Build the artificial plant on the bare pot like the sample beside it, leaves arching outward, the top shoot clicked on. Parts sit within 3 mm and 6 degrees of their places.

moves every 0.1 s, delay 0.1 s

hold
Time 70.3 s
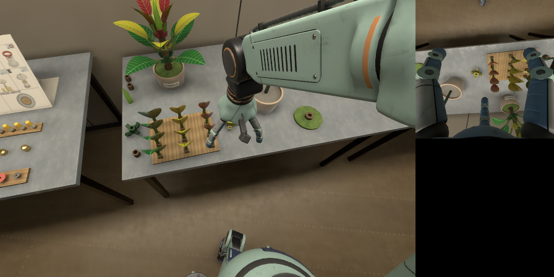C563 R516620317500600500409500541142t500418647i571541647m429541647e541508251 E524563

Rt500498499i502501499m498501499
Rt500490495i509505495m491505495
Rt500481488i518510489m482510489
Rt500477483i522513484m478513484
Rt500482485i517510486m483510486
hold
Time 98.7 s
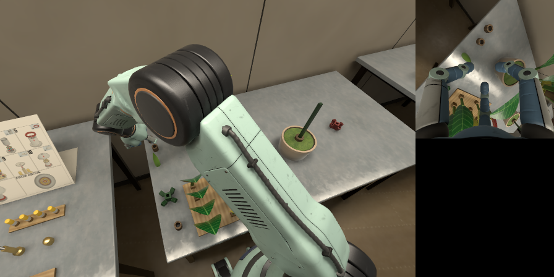C552 R434654368504590544578470554042t500470646i525514646m476514646e486547302 E480553

R482544544503504507500t500498501
R484544541503503506500
R490540534502502504500
R494534527501501503500
R498525519
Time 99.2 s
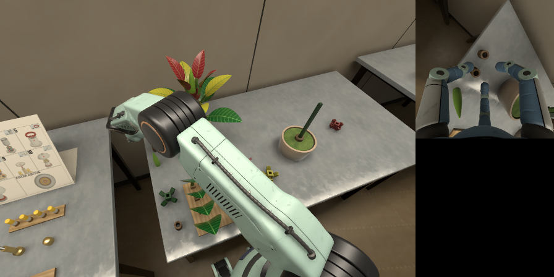C552 R425676388499589546584476548046t500469647i527516647m473515647e480575312 E480553

R501515511
R501507505
R501502502
hold
hold
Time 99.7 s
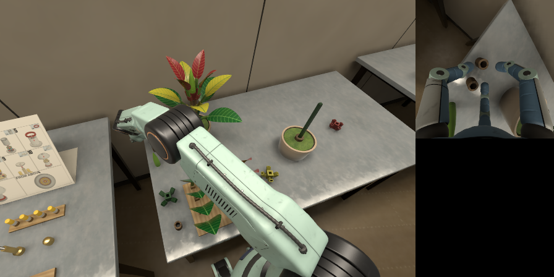C552 R425681392498588547585476548046t500469647i527516647m473515647e480580314 E480553

hold
R500508508
R501516516
R501520517
R500518513t500501500i499499500m501499500
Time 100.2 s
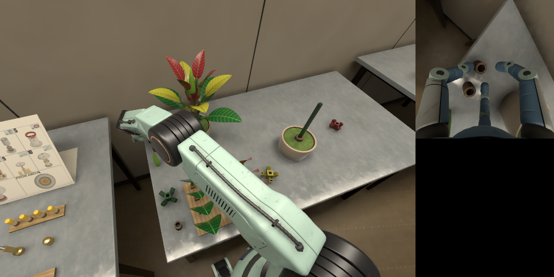C552 R425687397498588547585476548047t500469647i527516647m473515647e481589316 E480553

R499515508t500504499i494497498m505497498
R500511506t500505500i496497500m504498500
R500506503t500505500i496498500m504498500
Rt500504501i497498501m503499501
Rt500505500i496498500m504498500
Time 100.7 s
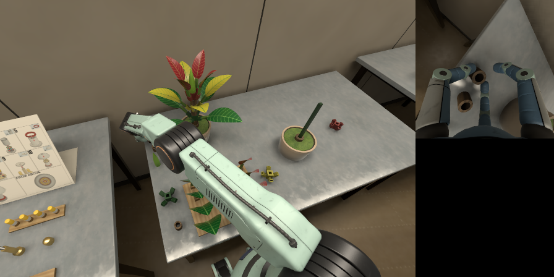C552 R425692400498588547585476548036t500474647i522513647m478513646e481597316 E480553

R500501499t500505500i496498500m504498500
Rt500503499i496498499m503498499
R500501499t500506497i492496496m508494496
R500500499t500510495i488493494m513491493
hold
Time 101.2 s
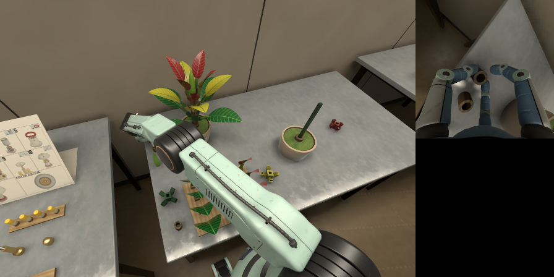C552 R425692400498588547585476548024t500478646i513508644m482513646e481596316 E480553

Rt500510496m511490494
Rm509488495
R500498499
R500488495i499500500m508487495
R500475491
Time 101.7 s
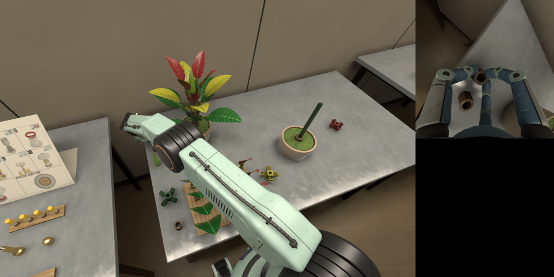C552 R425690399498588547585476548019t500478646i508505641m483514645e481593316 E480553

R501462484
R504453477500500500500t500510496m508486494
R511446475501499500500
R518443476501497499500
R524442478500496498500m508486494
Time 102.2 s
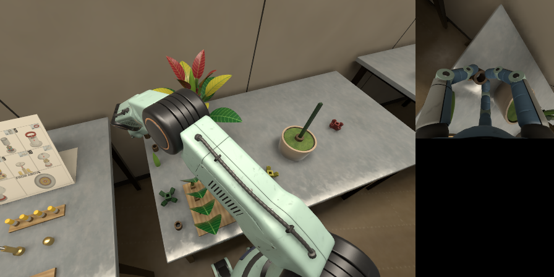C552 R429664388497587549583476549019t500478646i507505641m483513645e485560310 E480553

R527442480500496498500
R528441481501496498500
R528442481501495498500
R529442480501495498500
R530444481500496498500
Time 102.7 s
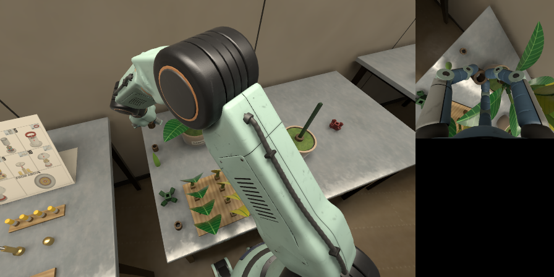C552 R444633377494586550578473556019t500478646i507505641m482512646e501530298 E480553

R534444483500495498500
R539448484500495498500
R546454487500494498500
R551461491499493498500
R558469496499493498500i499499500m507486495
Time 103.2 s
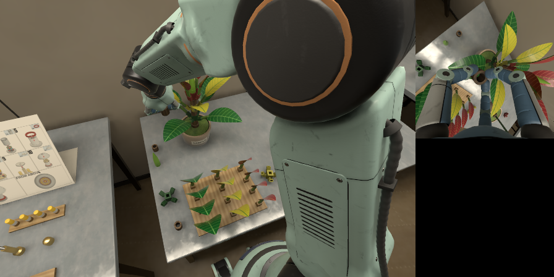C552 R467607369491586550571470564019t500478646i507505641m482512646e523512281 E480553

R563479499499493499500
R563488502498492499500
R560494504498493499500
R556497506498493499500
R554499506498493499500
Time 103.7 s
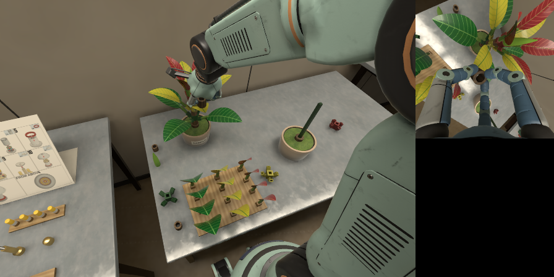C552 R499601369484587546561472574019t500478646i507504641m480511646e538506270 E480553

R552500505499494499500
R552500506499494499500
R556500506499493499500
R561501507499492500500
R563501507499492500500
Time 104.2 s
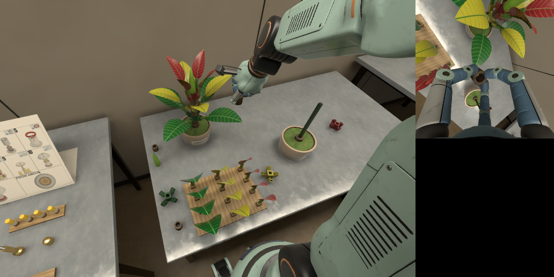C552 R529601372479588542551473582019t500478646i507504641m480511646e542505269 E480553

R566500507499492499500
R565500507499492499500m510487494
R565500507499492500500
R567501507499492500500
R568501506499492500500
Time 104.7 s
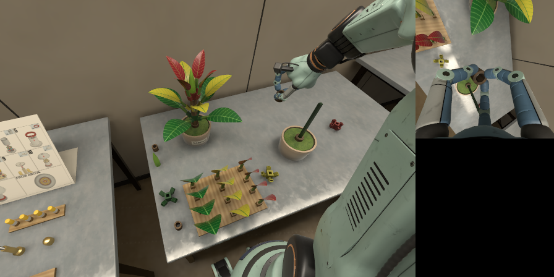C552 R565601376472589537539475589019t500478646i507504641m480511646e551508281 E480553

R566501506500492500500
R566501507500492500500
R564501507500493500500
R562503506500493500500
R549510504500494500500
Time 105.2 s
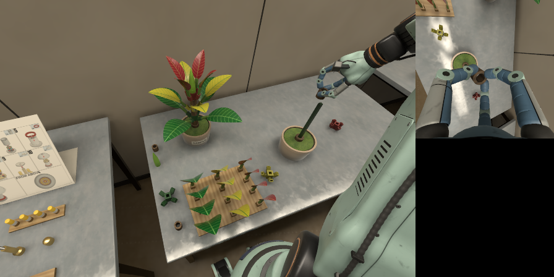C552 R600601379465588532525476594019t500478646i507504641m480511646e570518295 E480553

R536517503500496500500
R519517502
R507514501
hold
R499503500
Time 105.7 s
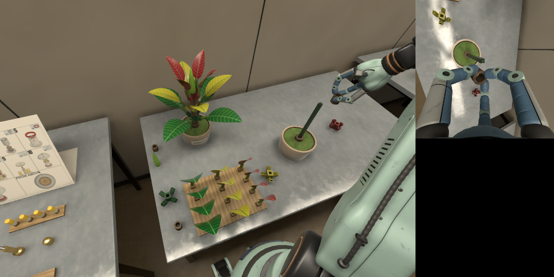C552 R610608380464588530522476595019t500478646i507504641m480511646e578524300 E480553

hold
hold
hold
R490505508500499500500
R482510515501499500500
R483513514
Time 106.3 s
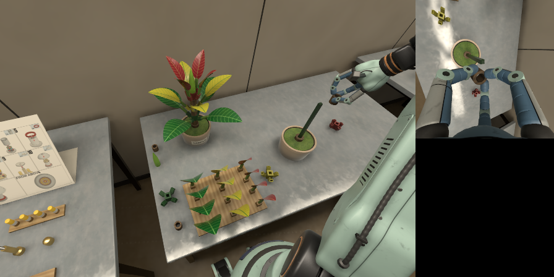C552 R607610382464588530521476595019t500478646i507504641m480511646e577525302 E480553

R488514509501500500500
R494514504t500510496m511487493
R498513501
R500512500
R500510500
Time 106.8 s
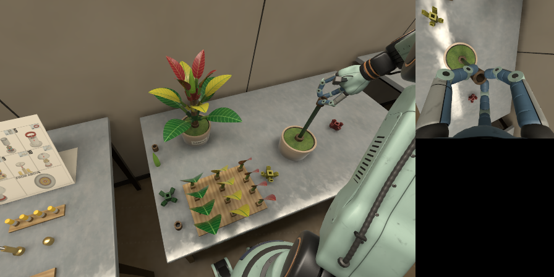C552 R603617385464588531521475594019t500478646i507504641m481511646e577527304 E480553

R500506500
hold
hold
hold
R499502501497500496500
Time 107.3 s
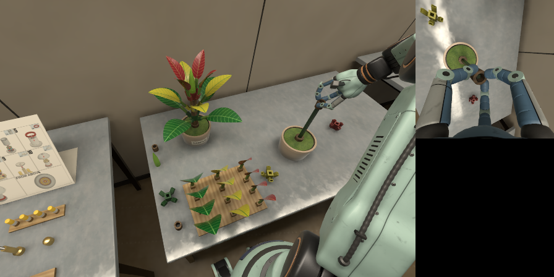C552 R603619385464588531521475594019t500478646i507504641m481511646e577527305 E480553

R499505502494500492500
R498507502492500490500
R498509501490500489500
R498509502490500488500
R498509502490500487500i501501501
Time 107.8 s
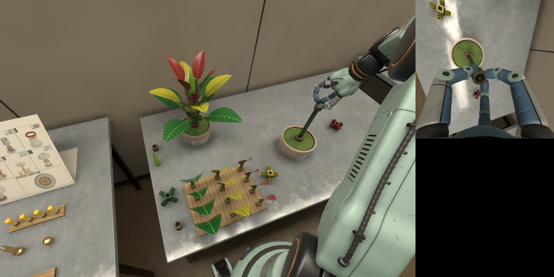C552 R603623385478596519518485597019t500477646i506504640m480511646e572528308 E480553

R498509501490500488500t500509497i504502502m509489494
R498509502490500488500t500508497i505503503m508491495
R498509502491500488500t500507497
R498508502491500488500t500508497
R498508501490500488500i500500499
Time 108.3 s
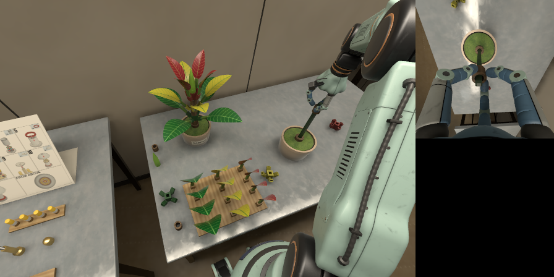C552 R602627386500600502516498599022t500477646i510506643m480511646e567532314 E480553

R498509501490500488500
R498509502491500488500t500509497i498499499m509490495
R498508502491500488500
R498508501490500488500t500510496m510490494
R498510502490501488500i498498499m511489494
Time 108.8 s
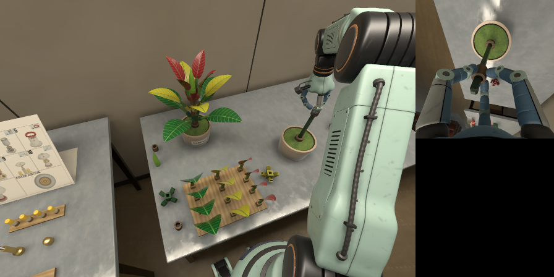C552 R602632386522596484517513598021t500477646i509505642m480511646e562539322 E480553

R498510502491500488500t500510496
R498511502491500489500i498499499
R498521501493500492500
R498533501496500496500
R499539501
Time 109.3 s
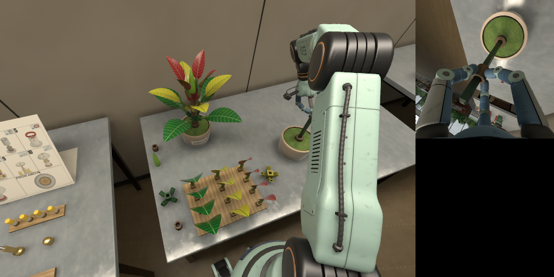C552 R602640386539587469520524595020t500477646i507504641m480511646e559550330 E480553

R499540501
R499540500
R499540500
R499537501
R499531501
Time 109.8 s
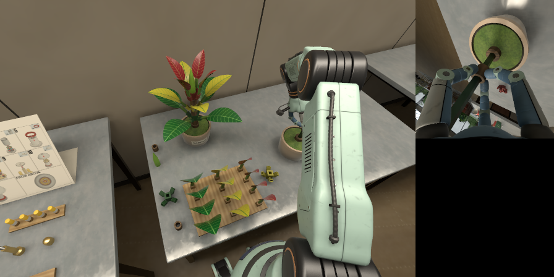C552 R602661386540586468521525595020t500477646i507504641m480511646e560562335 E480553

R499522500
R499515500t500508497m509492495
R499507501t500503499m503497499
R498504501t500499500i501501500m499501500
Rt500497500i503502500m497502500
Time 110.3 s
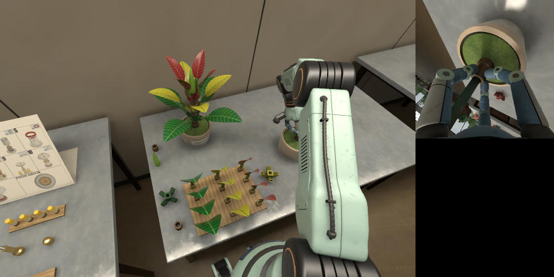C552 R602669387540586469521525595020t500477647i507504641m480511646e560566337 E480553

R499502501t500495500i505503501m496502500
Rt500493500i512507504m495503500
R499500501t500496500i513507505m497502500
Ri512507504
R500500500i508504502
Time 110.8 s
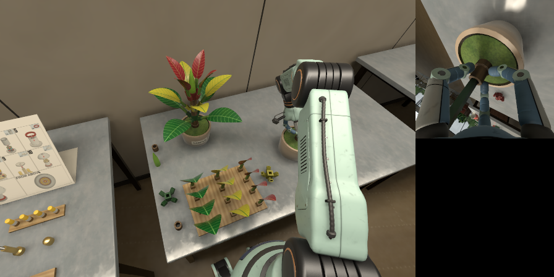C552 R601670387539586469521525595038t500470647i519511645m474514646e560566337 E480553

Ri505503501
hold
R499498500i502501501
R494489503
R486478505500499500500
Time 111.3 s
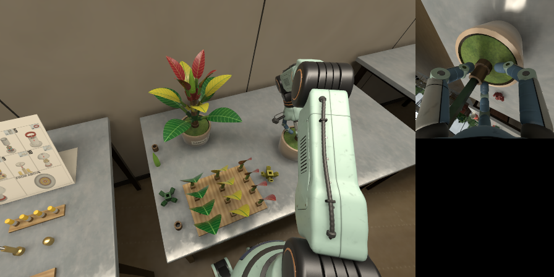C552 R600668387539586469521525595043t500470647i525515646m474514646e559565337 E480553

R472473499500494502500
R459472491500488505500
R450474483500484506500
R446476477500483507500
R444477475501482507500
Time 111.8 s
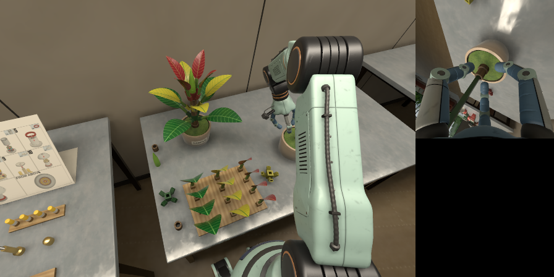C552 R578654382538590478497525597043t500470647i526515647m474514646e548544327 E480553

R444479475500482506500
R443480474500482506500
R444481474500483505500i501500500m499501500
R443482473499483505500
R443483473499483504500
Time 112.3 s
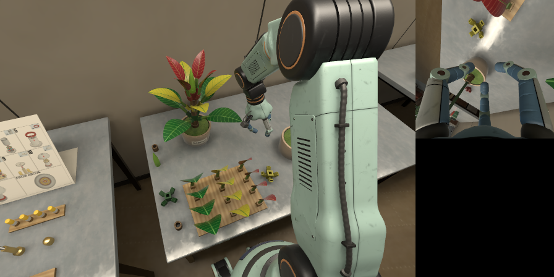C552 R547643368535593492462522590044t500470647i526515647m474515646e534526310 E480553

R442484472499484504500
R442486471498485503500
R443487470498485502500
R443488470498485502500
R442490470498486503500
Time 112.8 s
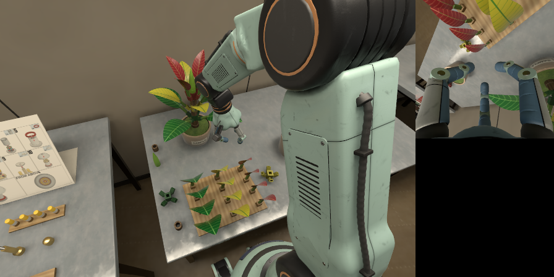C552 R516635352532595500436521574045t500470647i526515647m473515646e525518295 E480553

R442494470499487502500
R442501470499489502500
R441508471499491502500
R442518472500494502500
R445526473501496502500
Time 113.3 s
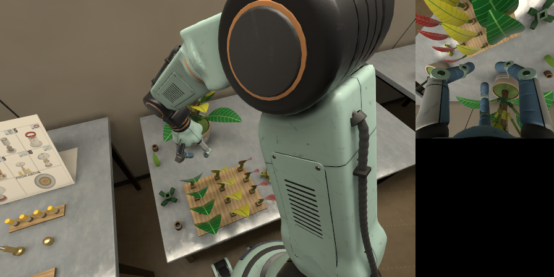C552 R485637336529596506423520561045t500470647i526515647m473515646e513519289 E480553

R448534475501499502500
R451540478501501502500
R454545480501503503500
R458548481502505503500
R463551483502505503500
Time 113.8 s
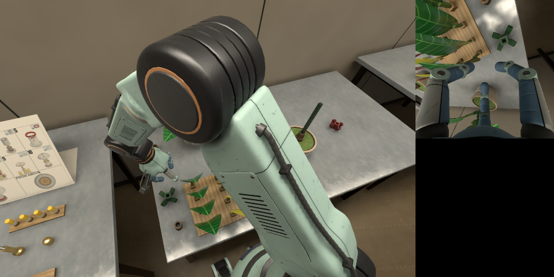C552 R460659324526596508424516563045t500470647i527515647m473515646e492533291 E480553

R469551487502504502500
R480548491501503502500
R491541496
R498529499
R501518501
